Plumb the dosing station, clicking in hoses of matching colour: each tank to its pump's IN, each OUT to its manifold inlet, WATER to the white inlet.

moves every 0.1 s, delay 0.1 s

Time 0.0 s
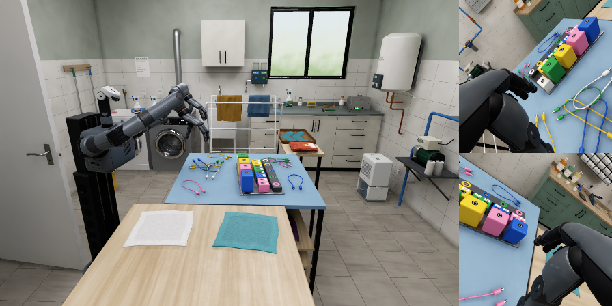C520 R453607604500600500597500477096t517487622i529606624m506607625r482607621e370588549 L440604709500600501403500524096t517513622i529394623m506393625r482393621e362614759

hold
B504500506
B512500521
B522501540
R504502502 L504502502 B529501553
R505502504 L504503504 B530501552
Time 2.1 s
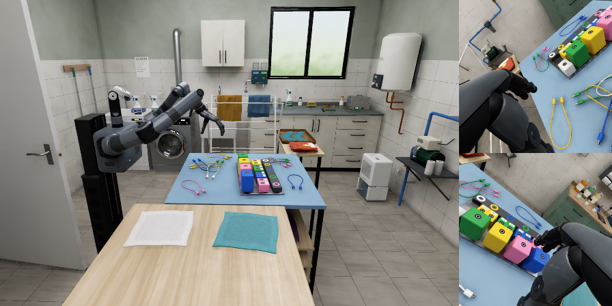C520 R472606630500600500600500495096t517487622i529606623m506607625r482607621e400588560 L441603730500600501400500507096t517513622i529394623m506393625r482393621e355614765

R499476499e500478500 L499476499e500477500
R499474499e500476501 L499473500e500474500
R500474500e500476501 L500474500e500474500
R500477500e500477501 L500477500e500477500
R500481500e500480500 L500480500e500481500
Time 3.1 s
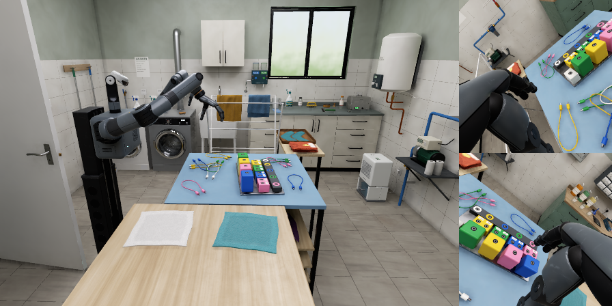C520 R472587630500600500600500495096t517487622i529606623m506607625r482607621e400567560 L440584730500600501400500507096t517513622i529394623m506393625r482393621e355593765

hold
hold
L499499499
Rm500492500r500498500
Rm500470495r502475501
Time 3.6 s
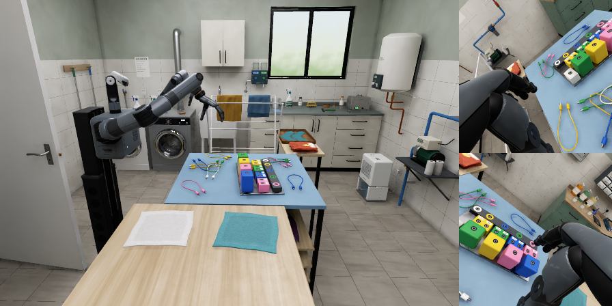C520 R472586630500600500600500495096t517487622i529606623m506607625r482607621e400567560 L440583730500600501400500507096t517513622i529394623m506393625r482393621e355594765

Rm500447475r505446485
Ri500499500m500448454r504441460
Rm500469457r502461447
Rm500490475r501486465
hold
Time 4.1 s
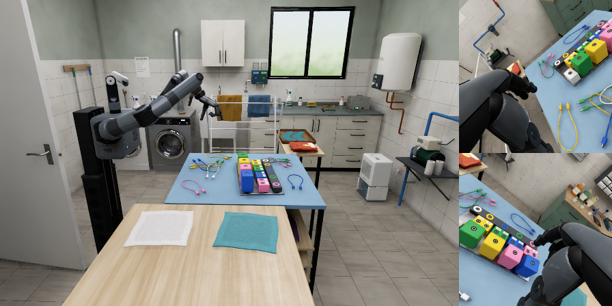C520 R472587630500600500600500495072t517487622i529605624m506545583r487542584e400567560 L440583730500600501400500507096t517513622i529394623m506393625r482393621e355593765

Rr500500494
Rm500500499
Lm500508500r500502501
Lm500530495r502525501
Li500501500m500553475r505554485
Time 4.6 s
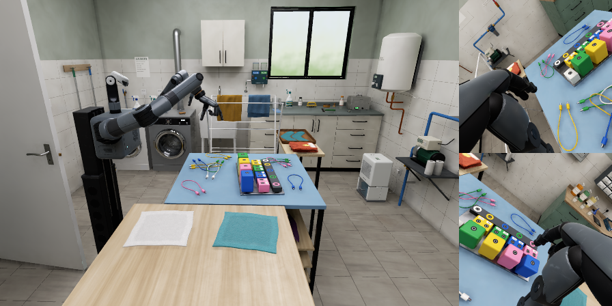C520 R472587630500600500600500495071t517487622i529605624m506544575r487540567e400567560 L440583730500600501400500507096t517513622i529394623m506398625r482395622e355593765

Lm500552455r505559459
Lm500531457r502539447
Lm500510475
hold
Lm500500498r500500495
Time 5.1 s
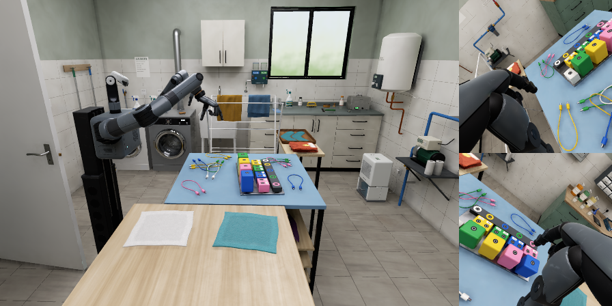C520 R472587630500600500600500495071t517487622i529605624m506544575r487540567e400567560 L440583730500600501400500507071t517513622i529395624m506456576r487460570e355593765

Lm500500499
R500500501501500500500
R499501505503501500500
R499504510506501501500
R499506514509502502500e500502500
R498507519512503502500e500501500
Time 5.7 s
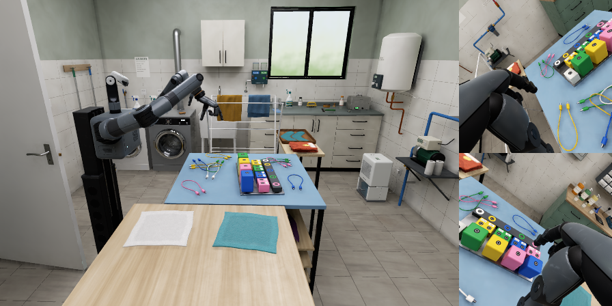C520 R472587632499600505600501494071t517487622i529605624m506544575r487540567e401568560 L440583730500600501400500507071t517513622i529395624m506456575r487460567e355593765

R497507524516504503500e501503500
R495509528519505505500e502505500
R494509531522507506500e502505500
R493508535524508508500e503507501
R492507537527510511500e504508502
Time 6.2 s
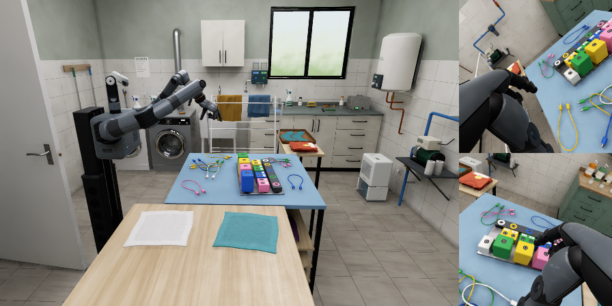C520 R469592647493593535598512487071t517487622i529605624m506544575r487540567e401570560 L440583730500600501400500507071t517513622i529395624m506456575r487460567e355593765

R491505538530512515500e504510501
R491503539532514518500e504511501
R492500538533516521500e504511502
R493497535535518525500e503511500
R496495532536520530500e503512500
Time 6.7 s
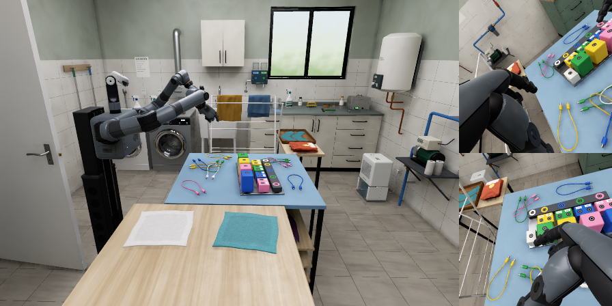C520 R465593667485562577587545481071t517487622i529605624m506544575r487540567e403575561 L440583730500600501400500507071t517513622i529395624m506456575r487460567e355593765

R500495528536522534500e503511501
R504495523536524538500e503514500
R509497517536525542500e503515500
R514501511536525545500e503514501
R519505506535526548500e503514502
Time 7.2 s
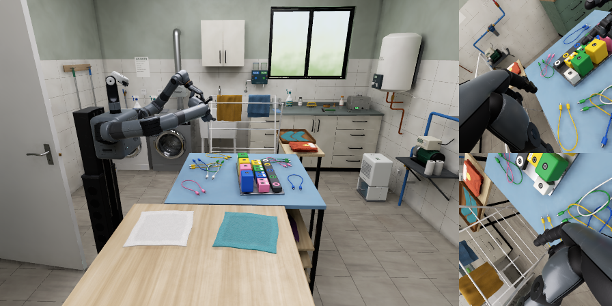C520 R466588685512489599527596507071t517487622i529605624m506544575r487540567e405581562 L440583730500600501400500507071t517513622i529395624m506456575r487460567e355593765

R523512501535527551500e503514503
R524523498535528553500
R520544504536528557500
R507572521536527560500
R490594534533527560500
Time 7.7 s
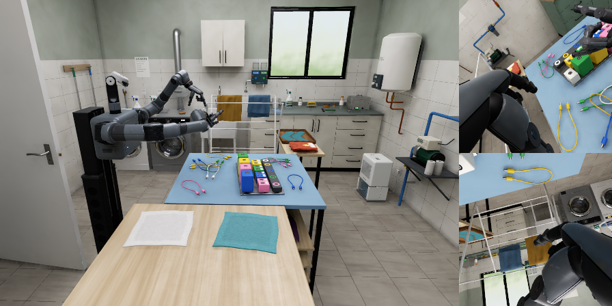C520 R480598685578482560460559570071t517487622i529605624m506544575r487540567e407591565 L440583730500600501400500507071t517513622i529395624m506456575r487460567e355593765

R480589531529528558500
R485556513528532554500
R498519492526535547500e501500508
R503500479524536542500e502482500
R503497475523536538500e503476499
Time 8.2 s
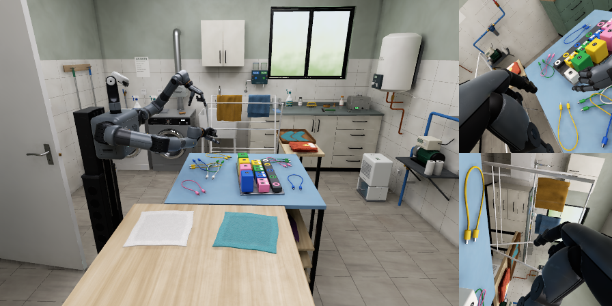C520 R476636693583553517496476597071t517487622i529605624m506544575r487540567e409607576 L440584731500600500400500507071t517513622i529395624m506456575r487460567e355593765

R499500476520536534500e501479498
R494502476517535530500e501479498
R489503478515533527500e501478499 Le500501500
R487504477512532524500e500481499
R486503477509531521500e500482499
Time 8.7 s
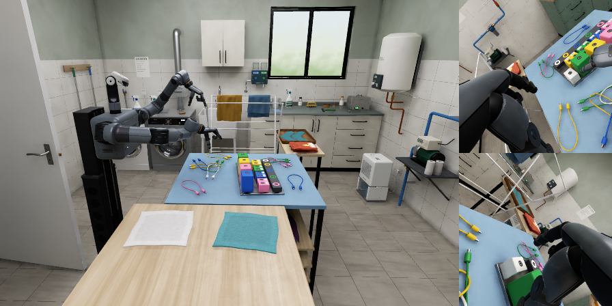C520 R473638679541591502572467561071t517487622i529605624m506544575r487540567e409596575 L440584730500600501400500507071t517513622i529395624m506456575r487460567e355594765

R484504478507529517500e499481500
R484503480505527514500e499483500
R485503481503524512500e499488500
R486500483502520510500e499488500
R487501485501517508500e499490501
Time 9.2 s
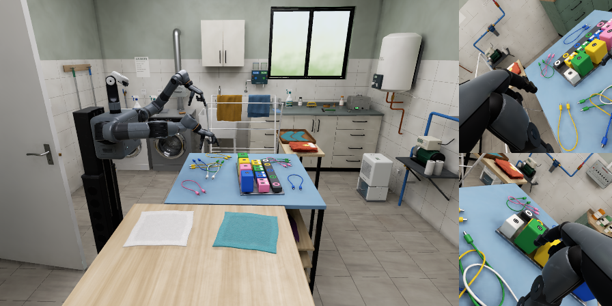C520 R463641667510599501599490510071t517487622i529605624m506544575r487540567e409588574 L440583730500600501400500507071t517513622i529395624m506456575r487460567e355593765

R490500487500514506500e499491501
R492500490499511504500e499493501
R494499494500508502500e499494500
R496500497500504501500e500498500
R499499498
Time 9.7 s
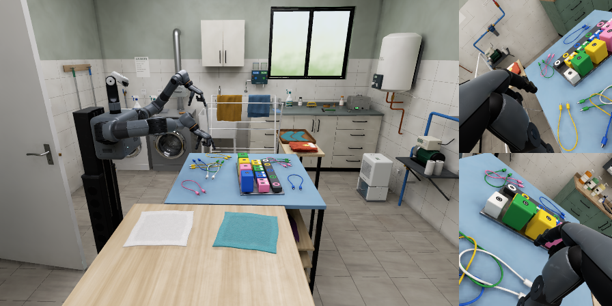C520 R458642660501600501599499486071t517487622i529605624m506544575r487540567e408583574 L440583730500600501400500507071t517513622i529395624m506456575r487460567e355594765

hold
hold
hold
L502504501500497500500t500495501i499506501
L505510501500493500500t500493502i499508502
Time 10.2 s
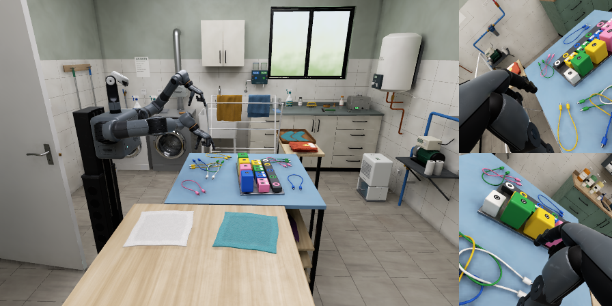C520 R457642660500600500599500485071t517487622i529605624m506544575r487540567e408583574 L440584730500600501400500506071t517513622i529395624m506456575r487460567e355594765

L510519501500487500500t500490501i499509501
L514527501500481500500t500490501i499509501
L516533502500477500500t500489497i499511494
L517534501500476500500t500489491i499511490
L517534501500476500500t500488486i499511486
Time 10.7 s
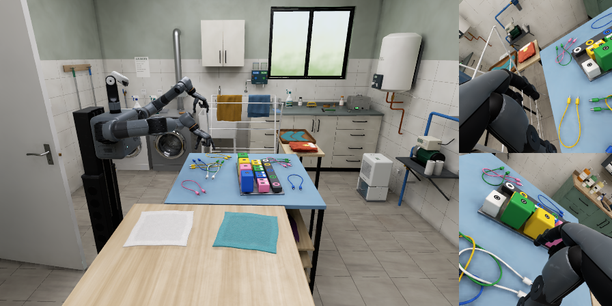C520 R457642660500600500599500485071t517487622i529605624m506544575r487540567e408583574 L447597731500600500403500474046t517497623i527413622m506456575r487460567e354593765

L517534501501477499500t500489487i499511489
L515532502500479499500t500489492i499511494e505479495
L514531503500481499500t500489496i499510497e517506498
L515533502500482499500t500491498i499506499
L515536502500482500500t500497500i500504500
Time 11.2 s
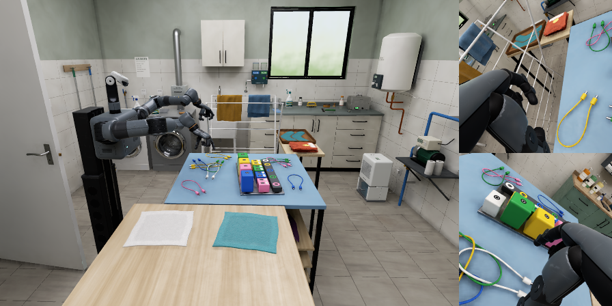C520 R457641660500600500599500485071t517487622i529605624m506544575r487540567e408583574 L455615732500600501421500439019t517479608i526430609m506456575r487460567e357585764

L514538502500482500500i500502500
L513538501500484500500t500501500
L513539501500485500500t500498500
L512540501500486500500t501498499i500504499m500500499r500500499
L512540502500488500500t500501500i500501500m500501500r500501500
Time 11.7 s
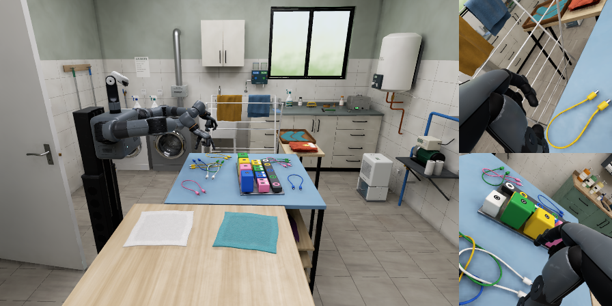C520 R457642660500600500599500485071t517487622i529605624m506544575r487540567e408583574 L463636733500600500444500417015t517476608i526433609m506456575r487460567e370601761

L512541502500489500500t500499500i500499500m500501500r500501500
L511541502501489500500m500500501r500500501
L510540501501490500500i500499500m500499500
L510539501500491499500r500499500
L510538501500491499500e510516489
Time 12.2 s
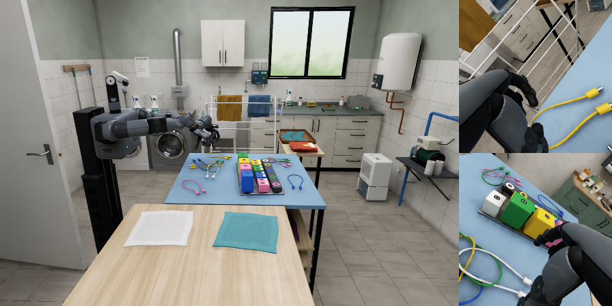C520 R457642660500600500599500485071t517487622i529605624m506544575r487540567e408583574 L469658734499600500462500408014t518475608i526433609m506456575r487460567e378614755

L508531501500492500500
L506521501500495500500
L503511500500497499500
L500504500
R499500500 L499500500
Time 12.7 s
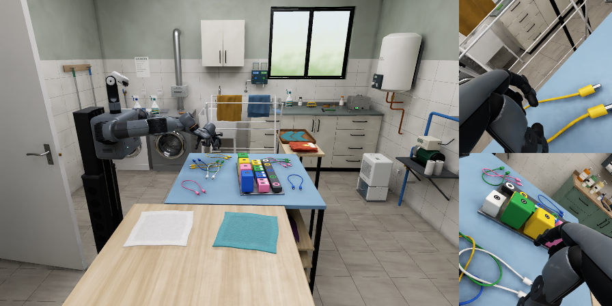C520 R458642660500600500599500485071t517487622i529605624m506544575r487540567e408583574 L472671734500600500472500404014t518475608i526433609m506456575r487459567e382621750

hold
hold
hold
L509508493500501500500
L517517486500503500500
L518521485500503500500
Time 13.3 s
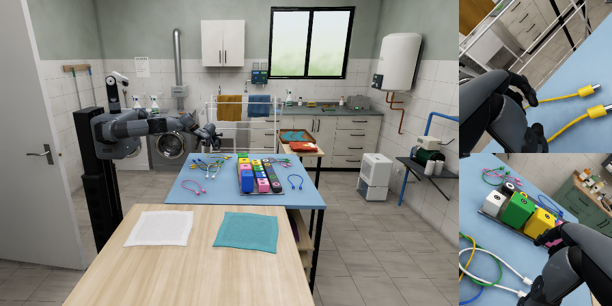C520 R457642660500600500599500485071t517487622i529605624m506544575r487540567e408584574 L474672734500600500471500404014t517475608i526433609m506456575r487459567e384622749

L514521489500502500500
L508520494
L502518498
L499516500
L499512500
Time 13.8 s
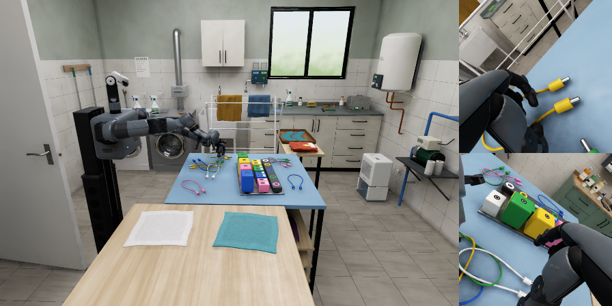C520 R457642660500600500599500485071t517487622i529605624m506544575r487540567e408584574 L480683729500600500468500405014t517475608i526433609m506456575r487459567e388627742

L500506500
hold
L500500500
hold
hold
L500502500
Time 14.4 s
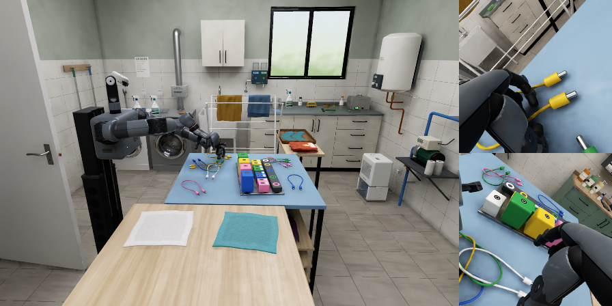C520 R457642660500600500599500485071t517487622i529605624m506544575r487540567e408584574 L480687729500600500468500405014t517475608i526433609m506456575r487459567e388628741

L500504500
hold
hold
L500503500
L500505500
hold
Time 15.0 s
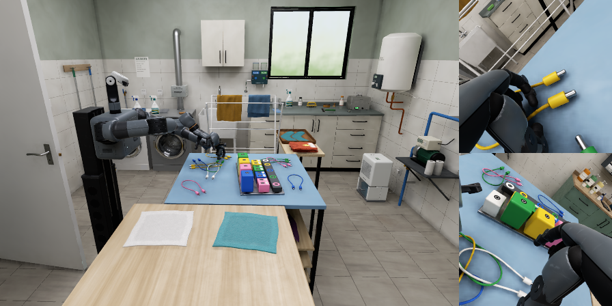C520 R457642660500600500599500485071t517487622i529605624m506544575r487540567e408583574 L480688729500600500468500405014t517475607i526433608m506456575r487459567e388629741

Li500500501
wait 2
Lt500495501i500504501
hold
Li500505500
Lt500498500i500505500
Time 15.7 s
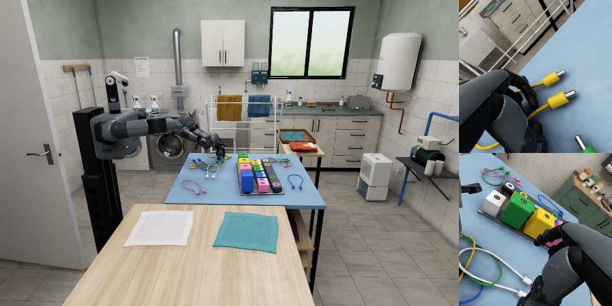C520 R457642660500600500599500485071t517487622i529605624m506544575r487540567e408584574 L480688729501600500468500405009t517471607i526436609m506456575r487459567e388629741

Li500505500
Lt500499500i500504500
Lt500498501i500504501
Lt500497501i500504501
Lt500497501i500504501
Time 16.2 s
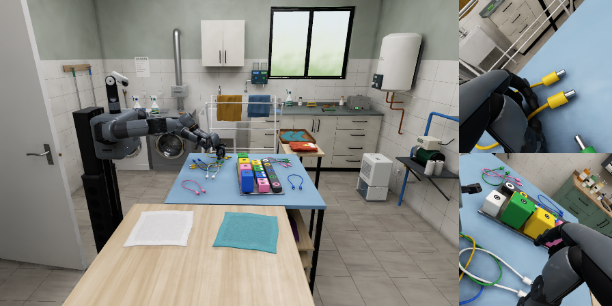C520 R457642660500600500599500485071t517487622i529605624m506544575r487540567e408584574 L480688729501600500468500405003t517469607i525442608m506456575r487459567e388629741

Lt500496500i500504500
Li500504500
Lt500497500i500504500
Lt500496501i500504500
Lt500501500i500500501
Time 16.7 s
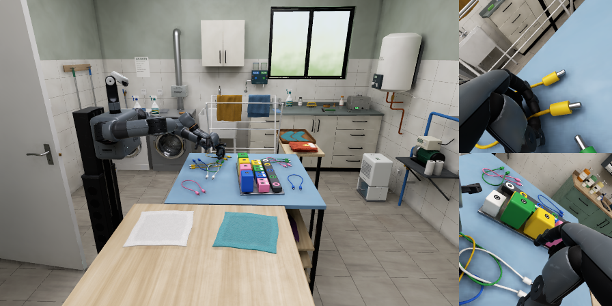C520 R457642660500600500599500485071t517487622i529605624m506544575r487540567e408584574 L480688729501600500468500405000t518465607i524448608m506456575r487459567e388629741

Lt501495498i500505497m500500499r500500499
Lt501489495i499511493m500500497r500500497
Lt502484493i499514491
Lm500500497r500500497
L499502499m500500497r500500497
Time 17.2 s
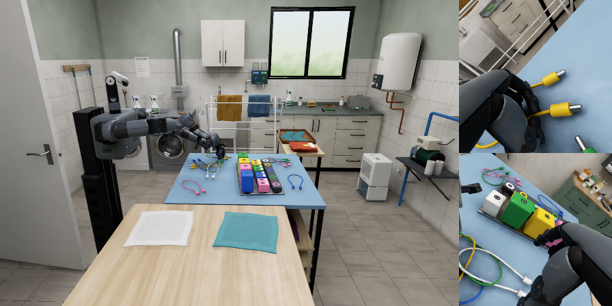C520 R457642660500600500599500485071t517487622i529605624m506544575r487540567e408584574 L480688729501600500468500405000t518465607i524449608m506456573r487459564e388629741

L499497499m500500497r500500497
L502495499m500500497r500500497e503495500
L508496498m500500497r500500497
L516498495m500500497
L525500492m500500497r500499497
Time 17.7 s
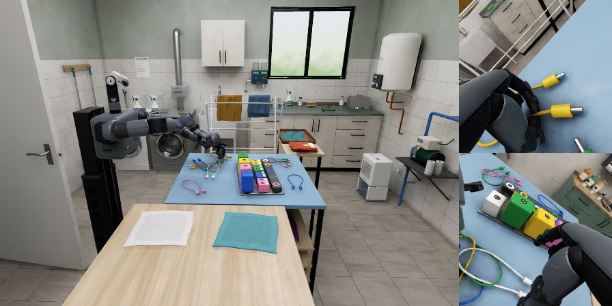C520 R457642660500600500599500485071t517487622i529605624m506544575r487540567e408583574 L481686728500600500468500405000t518464607i524448608m506456568r487459560e390627740

L531500491m500500497
L533500490
L533500490m500499498r500499499
L532500490
L528500491
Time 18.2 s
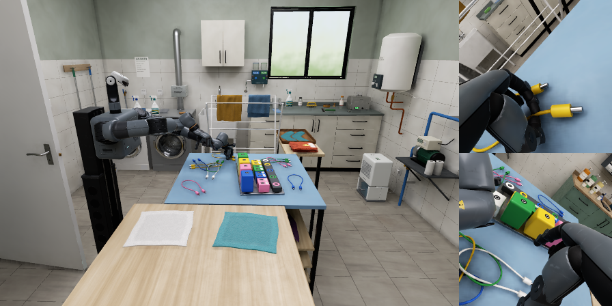C520 R457642660500600500599500485071t517487622i529605624m506544575r487540567e408583574 L498687724499600500468500405000t518464607i524448608m506455564r487458557e402627724

L522499493
L513499495t501488494i499510493m500501501r500500501
L505500498t500501500i501496499m500501505r500501504
Lt499516503i502479502m500502508r500500507
L500500501499500500500t499521503i502474502m500500506r500502508
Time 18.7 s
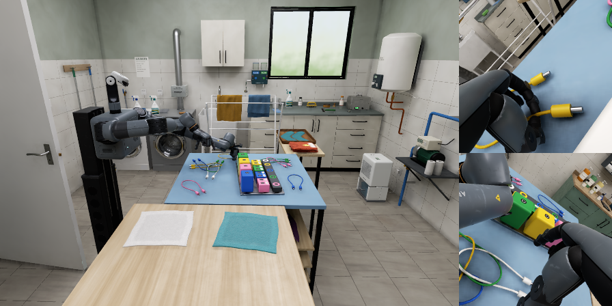C520 R457642660500600500599500485071t517487622i529605624m506544575r487540567e408583574 L508686721500600501468500405000t518464607i524448608m506455564r486458557e409623708

Lt500519502i502477502m500500506r500501506
L500500500500500500500t500511500i501489500m500500505
Lt500504499i500497500
hold
hold
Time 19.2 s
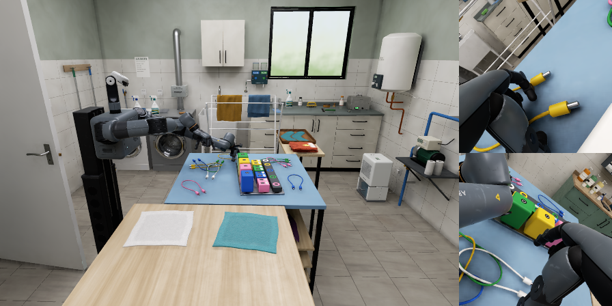C520 R457642660500600500599500485071t517487622i529605624m506544575r487540567e408583574 L508686721500600500468500405031t517486609i527421610m506457575r487459566e409623708

hold
R500502500t500502501i500498501 L500494500
R500504501i500495502 L500488499
R500507501500501500500t500504501 L498481499500503500500t500495499i500504499m500500499
R501510502i500494501 L496477498500507500500t500498499i500502499m500499500e495494529
R501511502t500505501 L492477497500513500500
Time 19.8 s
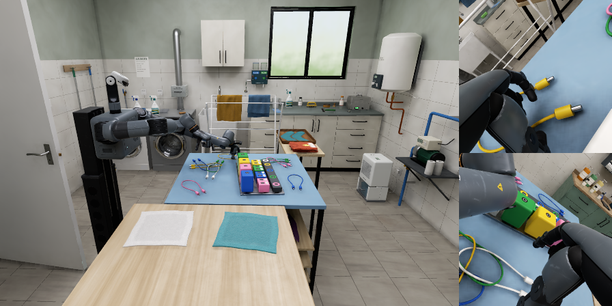C520 R458644660500600500599500484067t517490623i529601625m506544575r487540567e409584575 L507682720500600500466500406030t517485609i527422610m506456575r487459566e409622712

R500511503501500501500t500514503i500490502m500500499r500500499 L489479494500520500500t500494499i499507498m500500498r500500498
R500511502t500504500i500501499m500500501r500500501 L486483493500524500500t500495500i500505500m500501500r500500501
R501511502501501500500t500504500i500499499m500500501r500500501 L485486492500527500500i500505500
R501511502 L485489491499527500500t500498500i500504500m500500501
R501511502t500502499i500497499 L485491491499526500500i500504500
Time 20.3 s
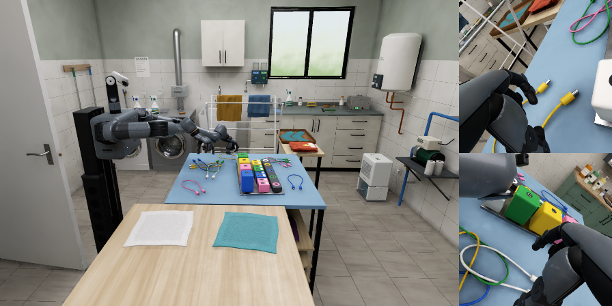C520 R458650661499600501599501483054t517499624i528595625m506544575r487540567e409588576 L500671717500600501430501429020t517479608i526429609m506457575r487459567e399621733

R500511502t500503500i500495500m500500499 L485493491499526500500t500498500i500503500e480491527
R500511502501501500500t500504499i500495499 L485494491500527500500t500497500
R501511501t500505496i500494495 L484496491500529500500t500500499i500502499r500500499
R501512501t500505494i500494493e500502502 L483497491499530501500t500495498i499507497m500500498r500500498
R501511502t500504493i500496493e500503504 L483499490499531501500t500500499i500501500m500500501r500501500e482488518
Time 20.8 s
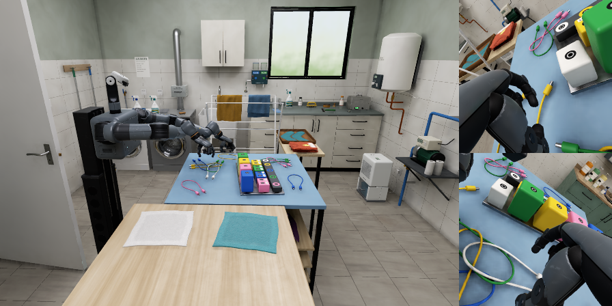C520 R459657662499600502598501482044t517505622i527587622m506544575r487540567e410591577 L492668712500600501404501473015t518476607i526433608m506456575r487459567e388617747

R501510503501501500500t500504493i500496493e501506504 L482500489499533500500t500494499i499505499m500500499r500500499e483485516
R501511502t500504493i500496493 L482501489499533500500t500500501i501496502m500500501r500500501e485485513
R501513501t500505493i500495493 L481503489500533500500
R501511502t500505494i500496495 L483502489499532500500
R500511502501501500500t500505499i500495499r500500499 L483503491499530501500
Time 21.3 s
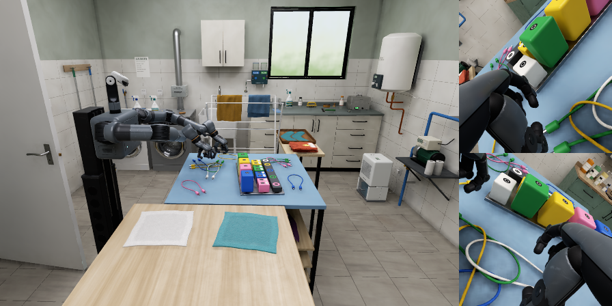C520 R459663664500600503598501481033t518512610i527579610m506544575r487540567e410594579 L481668706501600501406500534012t518474607i526434609m506456575r487459567e379610755

R501511502t501516497i499485495m500500498r500500497 L483503491499530501500
R501511502t500504499i500496500m500500501r500500499 L483503490500530500500
R501511502i500498500m500500501r500500501 L484502489500529500500
R501511501501501500500t499498500i500502502 L484502490499528501500
R501509501t500503498i500494498m500500498r500500499 L487502492499523501500
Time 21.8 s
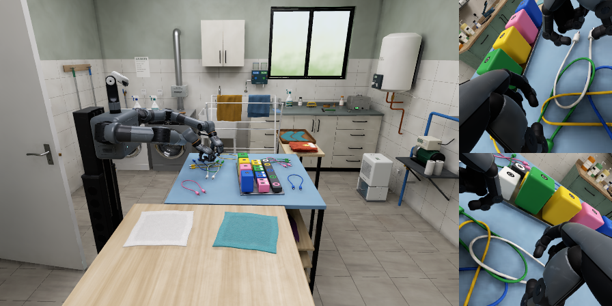C520 R460669665500600504598501480021t518520608i526571609m506544575r487540566e410598581 L472670701501600500437500578013t518474607i526433609m506456575r487459567e378607756

R500506501t500501499i500500501m500500499r500501500 L491502495500516501500
Ri500502501m500500501r500500501 L496501498500509500500
Rm500500501r500500501 L499499499500503500500
R500500500
Rt500500501 L500500500
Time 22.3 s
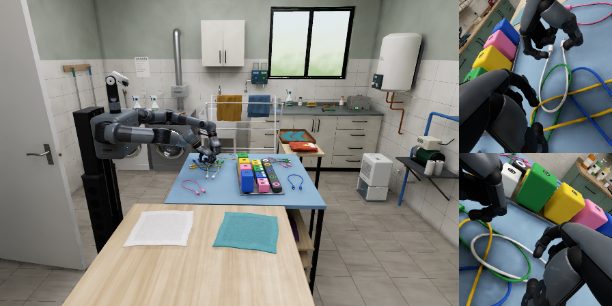C520 R460671665499600505598502479020t518521607i526571609m506544575r487540567e410600582 L469671699500600500455500589013t518474607i526433609m506456575r487459567e380609755

R500502501 L498502500
R499509510500501500500 L490511499
R498518519500503500500 L483520498
R497523519e498512524 L483524499e491501505
R498523514500502500500e498510520 L487524500
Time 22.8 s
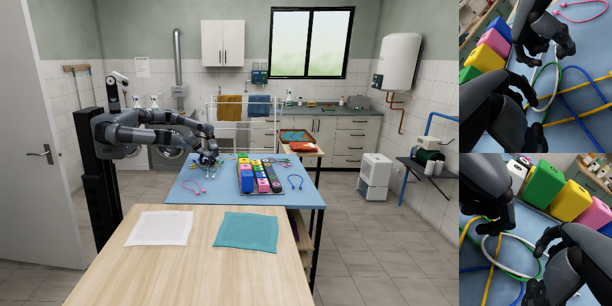C520 R459677671499600505597502477020t518521608i526571609m506544575r487540567e409603587 L464677698500600500455500589013t518474607i526433609m506456575r487459567e377610756

R500521506 L493522499
R500519501 L498520498
R500516499 L501516499
R500514499 L500513499
R500507499 L499508500
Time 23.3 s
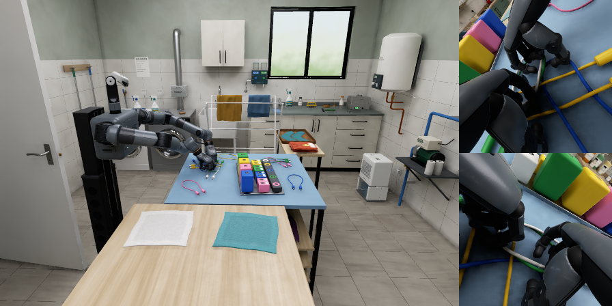C520 R459687673500600505597502476020t518521608i526571609m506544575r487540567e408608593 L462687697500600500455500589013t518474607i526433609m506456575r487459567e376613756

hold
R500505500 L500506502
hold
Rt499500500
Rt500503500i500498501 Lt500498500i500502500
Rt500505500i500496501 Lt500495500i500504500
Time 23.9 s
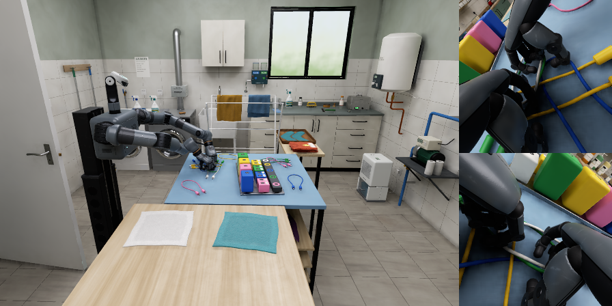C520 R459687673500600505597501476020t518521608i526571609m506544575r487540567e408609593 L462687697501600499455501589013t518474607i526433609m506456575r487459567e376614756

Ri500495500
Ri500495500 Li500504500
Ri500496500 Li500505500
Ri500496501 Li500502500
Rt500503500i500496501 Lt500499500i500499500
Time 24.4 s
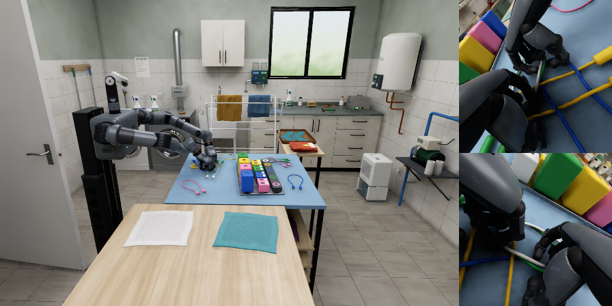C520 R459687673500600505597501476014t518524607i526565608m506544575r487540567e408609593 L462687697501600499455502589007t518469607i526435609m506456575r487459567e376614756

Rt500504500i500496500 Lt500498500i500499500
Rt500505500i500495500
Lt500498500
R500504500t500504500i500496500 Lt500498500
Ri500496501
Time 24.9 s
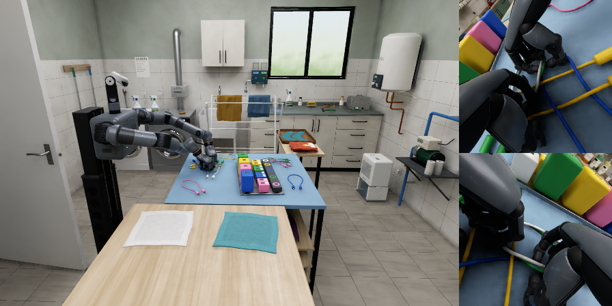C520 R459687673500600505597501476006t518529607i525559608m506544575r487540567e408609593 L462687697501600499455501589006t518467607i526434609m506456575r487459567e376614756

Rt500503501i500496501
Rt500503501i500496501 Lt500499500
Rt500504500i500496500 Lt500498500
Rt499504500i499495500
Rt499504500
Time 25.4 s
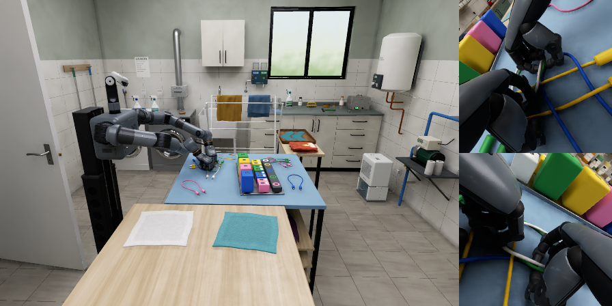C520 R459687673500600505597501476000t518533607i525554609m506544575r487540567e408609593 L462687697501600499455501589004t518465608i526434609m506456575r487459567e376614756

Rt500504500i500495499 Lt500499500
Rt500501500i500499500 Lt500499500
Rt501506497i500494496m500500499r500500498
Rt501512495i499489493m500500497r500500497 Lt499498500
Rt502516492i499486490r500500497
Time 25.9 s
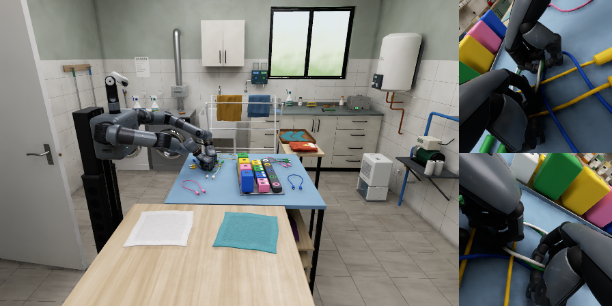C520 R459687673500600505597501476000t517534607i524551609m506544575r487540567e408609593 L462687697501600499455501589002t518464608i526434609m506456575r487459567e376614756

Rt502515493i499487491m500500497r500500497 Lt500498500
Rm500500497r500500497
Rm500500497r500500497 Lt500498500
Rm500500497r500500497 Lt500498500
Rm500500497r500500497 Lt500498500
